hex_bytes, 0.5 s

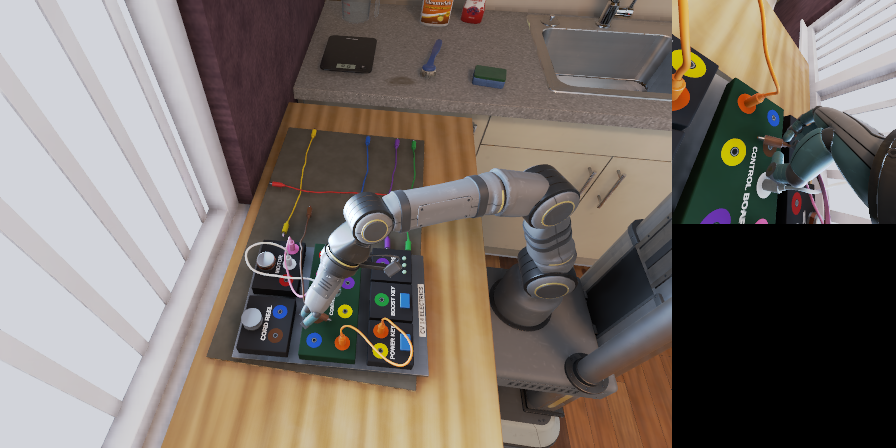R -38 660 314, -16 97 17, -60 4 -80, 10, tips 15 23 90, 15 55 91, 6 36 63. Base. Camera 1623, 0 79 61, 100 1 0

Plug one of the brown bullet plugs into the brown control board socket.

84A80D7B87B5B8880EE10800800800800800800800800800800800800
